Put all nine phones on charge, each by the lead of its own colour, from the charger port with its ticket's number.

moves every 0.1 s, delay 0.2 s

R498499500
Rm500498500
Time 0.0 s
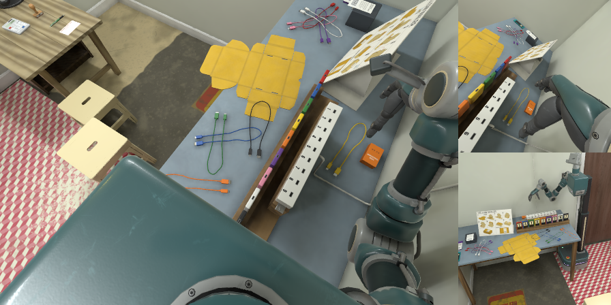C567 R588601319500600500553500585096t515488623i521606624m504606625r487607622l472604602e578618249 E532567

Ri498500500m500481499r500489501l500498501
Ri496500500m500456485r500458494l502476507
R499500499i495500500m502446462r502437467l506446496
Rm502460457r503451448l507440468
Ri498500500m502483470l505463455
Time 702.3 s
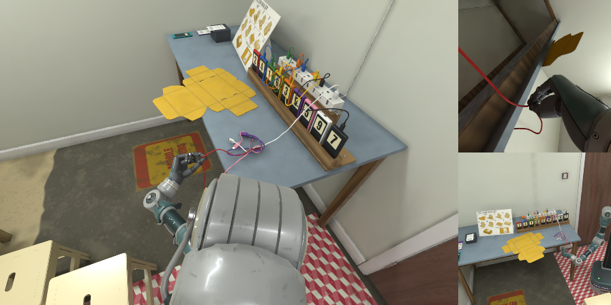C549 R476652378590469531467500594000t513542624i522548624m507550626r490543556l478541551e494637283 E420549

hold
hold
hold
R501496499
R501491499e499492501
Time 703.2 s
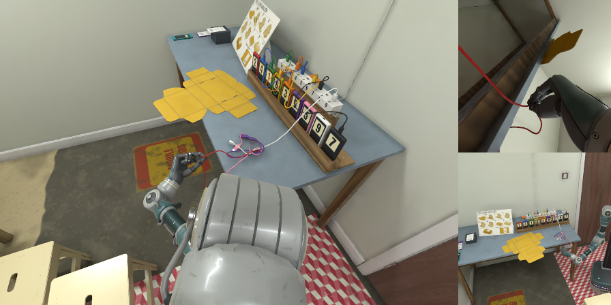C549 R476652377590469531467500594000t513542624i522548624m507550626r490543556l478541551e494637283 E420549

R501473499e501479500
R501476499e500478501
R500478499e499478502
R501478499e499478501
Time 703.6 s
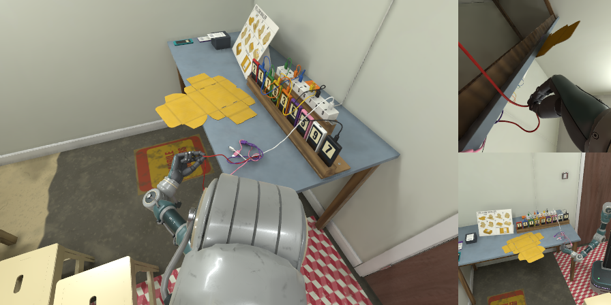C549 R476650378590469531467500594000t513542624i522548624m507550626r490543556l478541551e494637283 E420549

R501477499e499478501
R501479499e499478502
R500478499e499478502
R500477499e499478502
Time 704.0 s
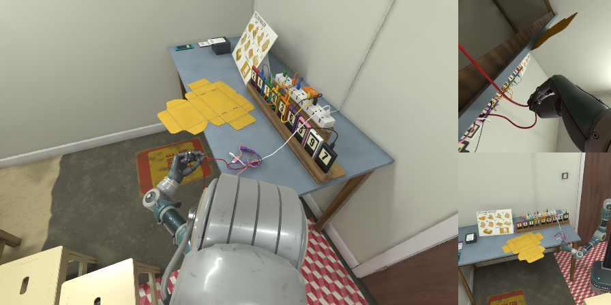C549 R476651378590469531467500594000t513542624i522548624m507550626r490543556l478541551e494637283 E420549

R500477499e499478501
R501478499e499478501
R501479499e499478501
R501478499e500478502
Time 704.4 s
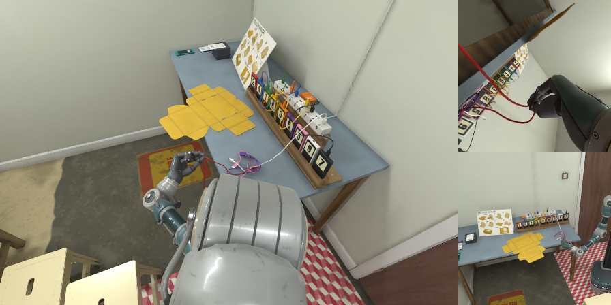C549 R476650378590469531467500594000t513542624i522548624m507550626r490543556l478541551e494637283 E420549

R501478499e500478502
R501477499e500478501
R501478498e499478501
R500480498e499478502
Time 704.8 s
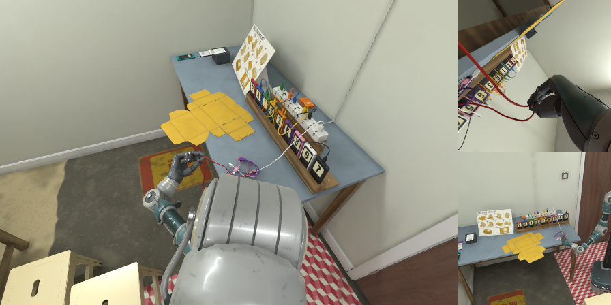C549 R476651378590469531467500594000t513542624i522548624m507550626r490543556l478541551e494637283 E420549

R500484499e498478503
R501488499e498483503
hold
hold
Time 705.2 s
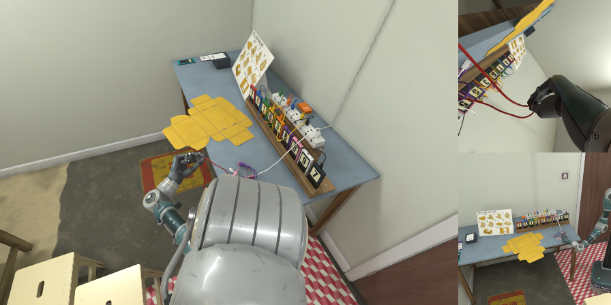C549 R476652378590469531467500594000t513542624i522548624m507550626r490543556l478541551e494637283 E420549

hold
hold
hold
R505489501499501503500
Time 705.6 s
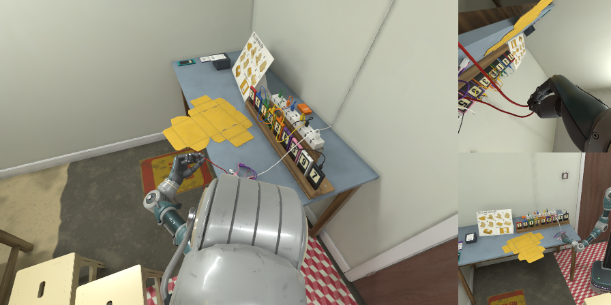C549 R476652377590469531467500594000t513542624i522548624m507550626r490543556l478541551e494637283 E420549

R511479504498502507500e510502499
R517468507497503511500e520502506
R521461510497503513500e527500515
R525454514496504516500e526498522
